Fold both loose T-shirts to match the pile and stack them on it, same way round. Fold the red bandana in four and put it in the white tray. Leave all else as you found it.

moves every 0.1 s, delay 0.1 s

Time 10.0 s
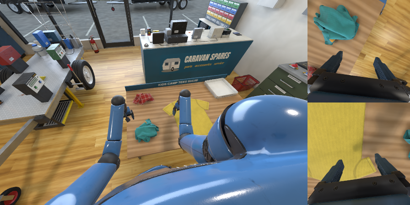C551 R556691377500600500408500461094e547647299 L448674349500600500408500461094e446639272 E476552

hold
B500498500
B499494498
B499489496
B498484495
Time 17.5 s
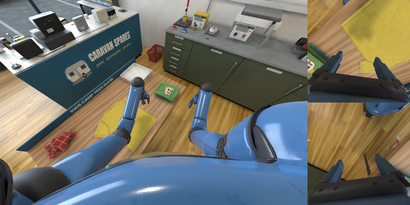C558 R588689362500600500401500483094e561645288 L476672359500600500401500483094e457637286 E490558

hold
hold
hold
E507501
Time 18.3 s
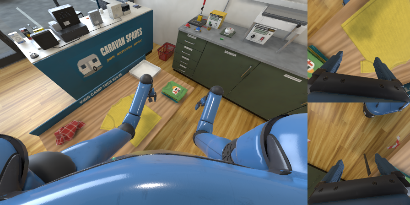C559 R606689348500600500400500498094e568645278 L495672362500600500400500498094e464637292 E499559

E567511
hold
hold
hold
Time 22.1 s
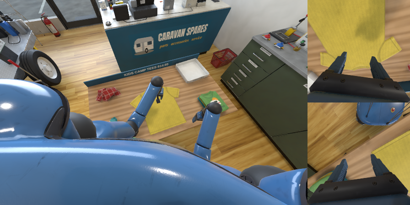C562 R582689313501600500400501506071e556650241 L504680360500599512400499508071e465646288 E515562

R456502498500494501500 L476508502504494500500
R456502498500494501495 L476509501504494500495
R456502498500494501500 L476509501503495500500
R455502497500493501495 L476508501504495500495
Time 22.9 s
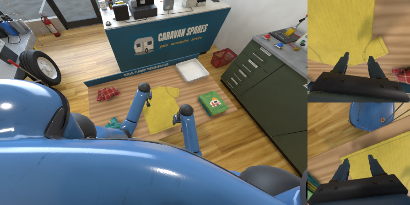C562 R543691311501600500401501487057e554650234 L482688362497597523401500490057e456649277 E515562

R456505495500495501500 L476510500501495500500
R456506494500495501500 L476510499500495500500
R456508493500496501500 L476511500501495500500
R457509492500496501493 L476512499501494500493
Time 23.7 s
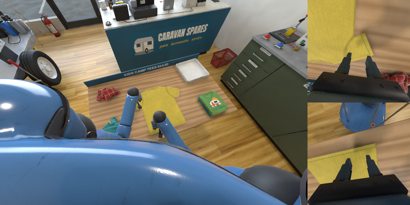C562 R506698304500600500404500472044e552650239 L461698362493597524404500473044e451650270 E515562

R479507493500497501500 L488507499501496501500
R486505495500497500500 L492504500500497501500
R493503497 L496502500
R497501499 L499501500
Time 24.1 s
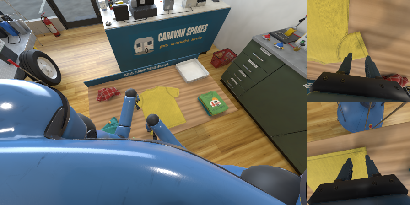C562 R498701301501600500405501467040e550650240 L456701362491597524405500467040e451650268 E515562

hold
hold
R499503499 L500504499498500499500
R498508498 L500508498495500498500
R496513497 L500513497493500497500
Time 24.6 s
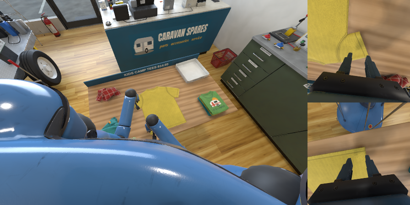C562 R497702300500600500405500467040e549650241 L456702362492597523405500467040e451650269 E515562

R495517496 L501517496491500496500
R494518496500500501500 L501519495489500496500
R495518496500500501496 L500518496489500496496
R496515497 L500514496492500497500
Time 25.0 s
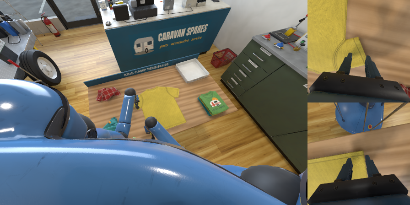C562 R495709299500600500405500467040e549650240 L457709360497599510405500467040e451650275 E515562

R497510498 L501510497494500498500
R498504499
R499501499 L500501499
hold
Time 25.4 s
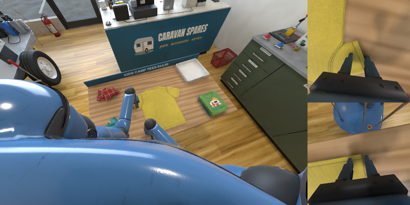C562 R494714298500600500405500467036e549650240 L457714359500600500405500467036e451649279 E515562

hold
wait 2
L500500500
R500502500 L500501500
R500503500 L500502500
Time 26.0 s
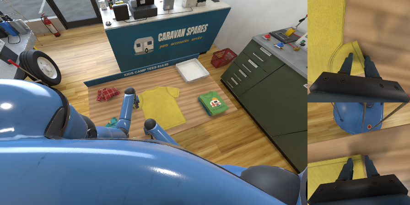C562 R494714298499600500405500467036e549650240 L457714359500600500405500467036e451649279 E515562

R500503500 L500503500
R500503500 L500503500
L500503500
hold
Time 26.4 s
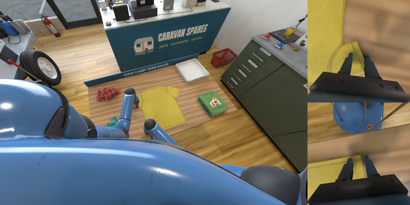C562 R493715298500600500405500467036e549650241 L457715359500600501405500467036e451649279 E515562

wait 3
R501503500500500500494 L501503500500500500493
R502503500
R503503501499500501488 L502503501499501499490
R504503501 L503503501
R503503501500500500492 L504503501500500500500
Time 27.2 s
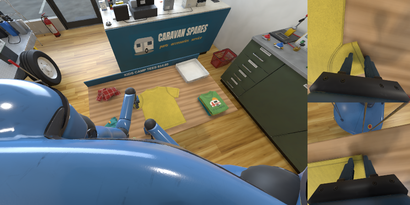C562 R494715299500600500405500467024e549650241 L457715359500600501405500468036e451649280 E515562

R503503501500500500500 L504503501500500500490
R503502500500500501494 L503502500499500500490
R504503501 L502502500499500500494
R503503501499500500497 L503503501500500499492
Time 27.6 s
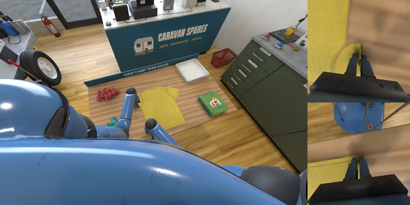C562 R495715299500600500405500467011e550650240 L458715360500600500405500468016e452649280 E515562

R504503501 L503503501
R504503501500500500495 L503503501500500500495
R504503501 L503503501
L503502501
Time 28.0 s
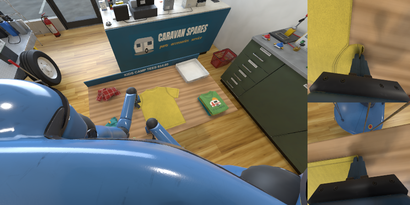C562 R496715300499600500405499467002e550650240 L460715360500600501405500468004e452649281 E515562

hold
R502503500 L501503500
hold
R502504500
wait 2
R502502500 L501500500
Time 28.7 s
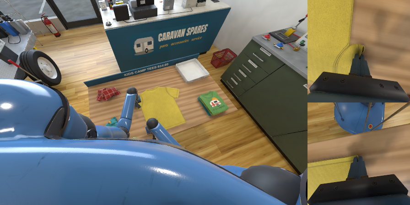C562 R497715300499600500405499467002e550650240 L460715360500600501405500468004e452649281 E515562

R503500500499500501500 L502496500499500501500
R503498500498500503500 L503490501500500502500
R502495500498500504500 L503484502501500502500
R502492500498501505500 L504481501500500503500
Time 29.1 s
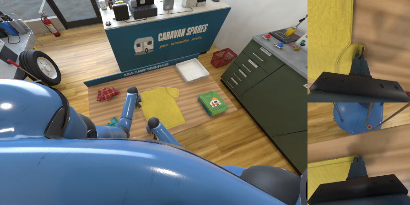C562 R498714299496600498406496467002e551650239 L461712360498600501405499468004e452649280 E515562

R503490501498501506500 L507479502500500503500
R504490501498500506500 L510479504501500503500
R506491502498500506500 L512480505501500503500
R507492502498500506500 L514482505501500503500
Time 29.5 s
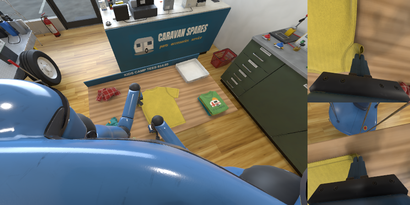C562 R499710300488599496406487468002e552650238 L464703361494600502406495468004e453649281 E515562

R507493502498500506500 L516484506501500503500
R507493503498500506500 L517486506501500503500
R508494503498500505500 L518487506501501503500
R509495503498500505500 L519488507501501502500
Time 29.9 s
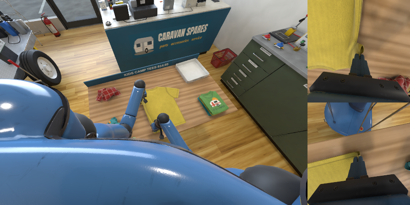C562 R502707301479597493408477469002e554650236 L471696364489599504406491468004e456648285 E515562

R509495503498500506500 L520490507501500502500
R509496503498500506500 L521493507501500503500
R509497503498500505500 L522494508501500503500
R510498503498500505500 L522496508501500503500
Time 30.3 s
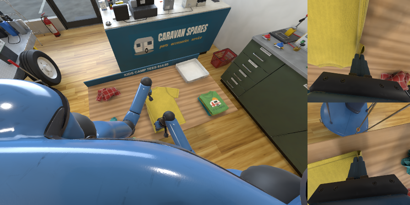C562 R506705302470595490410469470002e554650234 L481692367485599506406488468004e460646289 E515562

R510498503498500506500 L522498507501500502500
R510499503498500506500 L522500507501501502500
R510500503498500505500 L522502507501501503500
R509501503498500505500 L522503508501500503500
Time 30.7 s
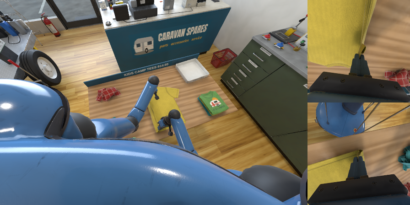C562 R511704304462592487413460471002e554650234 L490691370481598507406484468004e465644294 E515562

R509502503498500506500 L521505508501500502500
R509503503498500506500 L520508507502501502500
R509503503498500506500 L520510507502501503500
R508504503498500506500 L519511506501501503500
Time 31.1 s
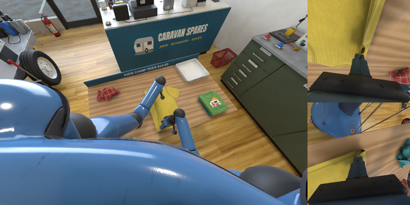C562 R515705305454587484417452472002e554650235 L500695373477597509407481469004e471640299 E515562

R508506502498500506500 L517513505501500503500
R507507502498500506500 L515516505502500503500
R506507502498500506500 L514518505502501502500
R505507502498500506500 L511519504501501502500
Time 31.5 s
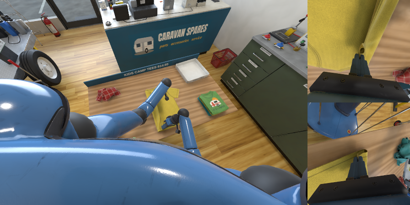C562 R518708306446582481422443474002e554650237 L507701376472595511408477468004e477636304 E515562

R504508501498500506500 L509520503501501503500
R503508501498500505500 L506518502501501503500
R501507501498500504500 L503516501501500502500
R501505500499500503500 L502512500501500501500
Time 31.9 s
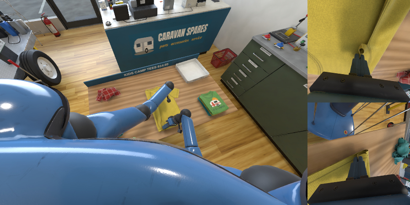C562 R520711307439577479427436476002e554650240 L510710377468594513409473469003e483632308 E515562

R500504499499500502500 L502508500501501501500
R500502499500500501500
hold
hold
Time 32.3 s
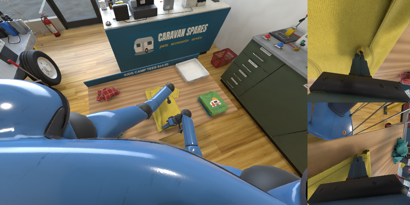C562 R520713307437575478429434476002e554650242 L511713377467593514409473469004e485630309 E515562

L499500500
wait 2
R499499499500500500510 L499500500500500500510
R498498499500500500511 L498499499
R497498499 L497499499
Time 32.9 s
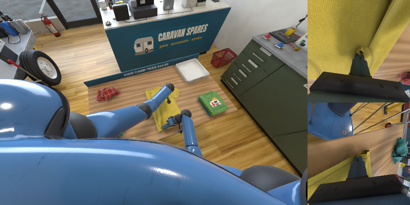C562 R520712306437575479429434476002e554650241 L511713377467594514409473469004e485630309 E515562

R497498499500500501518 L496499499500500500511
R498498499 L497499499
R498498499 L498499499
hold
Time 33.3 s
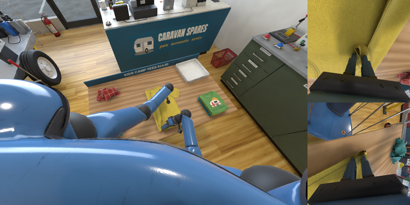C562 R519711306437574479430433476020e554650241 L509712377467594514409473469020e483632308 E515562

R500500500
R502499501 L501498500
R503497501 L503496500
R505495502 L505494500
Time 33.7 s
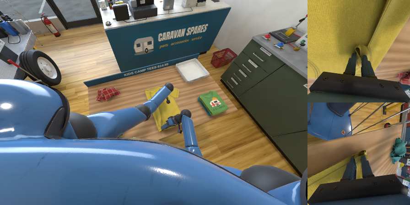C562 R519711306437574478430433476020e554650241 L509712377467594514409473469020e483632308 E515562

R507494503 L506492501
R509494503 L507490502
R509493503 L508490502
R510492504 L509489501
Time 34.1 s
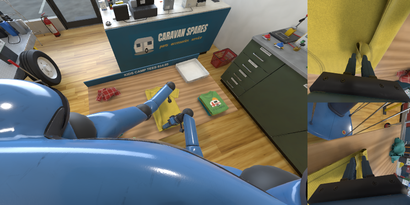C562 R522708307437574479430433476020e555650241 L512708377467594514409473469020e484631308 E515562

R510492503 L509489501
R506495502 L506493501
hold
hold
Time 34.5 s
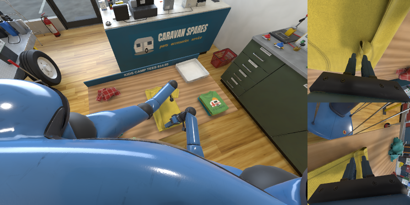C562 R525706309437574479430433476020e555650242 L515705378467593514409473469020e486629309 E515562

hold
R500498500500500497500 L497498502
R500495500501500495500 L495495503501500499500
R499493500503500493500 L492492505501500497500
R498492499504500490506 L490490507501500497506
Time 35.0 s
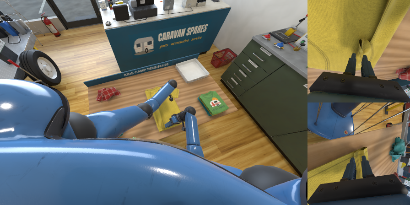C562 R525705309440577479427436476020e555650242 L514704378468594514409473469020e485630309 E515562

R497490499504500487500 L486488509502499496500
R497489500505500486500 L484487511502499495500
R496491499505500485500 L481490512502500495500
R494493498505500485511 L480492513502500495506
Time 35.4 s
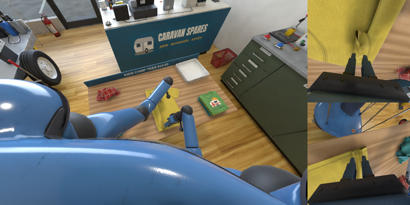C562 R524701309455588484417452472020e554650238 L509699383474595516407480468026e480634307 E515562

R490496497505500485500 L476496513502500495500
R487499495505500485500 L471500514502500494500
R483503494505499485500 L467506514501500493500
R481506493505499485500 L465509515500500493500
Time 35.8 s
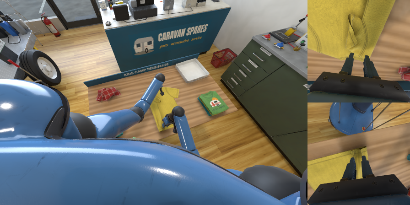C562 R520699307477597492408475469025e554650235 L498697389482597519406489468032e472637306 E515562

R482507494505500488500 L468510513501500494500
R484506495504500491505 L474510510501500496504
R488505495502500493500 L481508507501500497500
R493504496501500495500 L487505505
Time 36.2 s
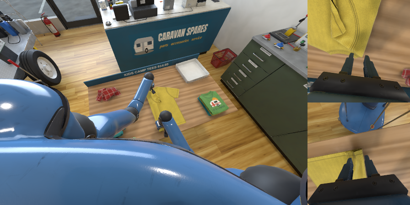C562 R513702305496600498406496468036e554650236 L485701394491598519405498468032e465638307 E515562

R496502498501500498500 L493502502500500499500
hold
hold
hold
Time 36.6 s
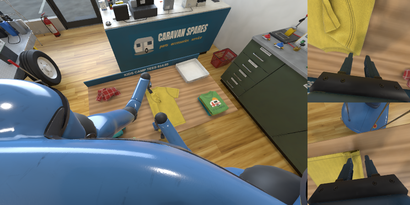C562 R510703304501600500405500468036e553650237 L481703396493598520405500468036e463638307 E515562

L500500500
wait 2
R500503500 L500503500499500500500
R501507500 L500507501498499499500
R501511500 L500511501497499498500
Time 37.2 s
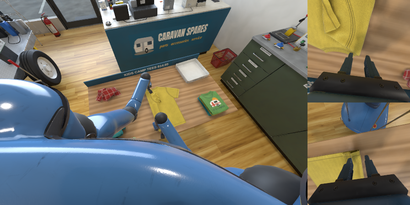C562 R510703304500600500405500468036e553650237 L481703396493598519405500468036e463638308 E515562

R501513500 L499514501495500498500
R501515500 L499515502495500498500
R501515500 L500514502496500498500
R500512499 L499512501496500499500
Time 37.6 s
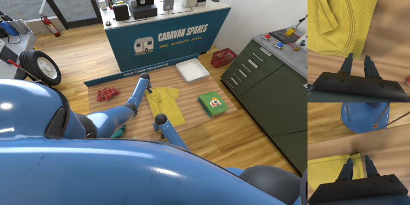C562 R511709304500600500405500468036e553650236 L481709396496599513406500467036e463635313 E515562

R500508499 L499508500497500499500
L500503500
hold
R500500500
